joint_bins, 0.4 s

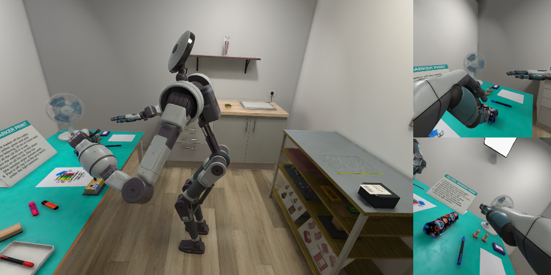R joints 54 60 -52 129 5 -50 65, 658 -170 157, 43 15 -89, 86 21 46, 36, tips 73 128 92, 38 178 119, 6 189 126. L joints 35 44 -8 114 87 -54 0, 646 191 212, 0 -68 -74, -86 38 -35, 21, tips 21 -37 153, 34 -78 155, 9 -78 155. Torso joints 467. Base. Camera -258 1206 810, 15 -90 -42, -98 -19 5

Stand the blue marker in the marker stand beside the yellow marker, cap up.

120 162 141 118 138 157 141 76 128 128 128 128 128 128 128 128 128 180 106 75 106 90 104 117 44 128 128 128 128 128 128 128 128 128 128 128 128 128
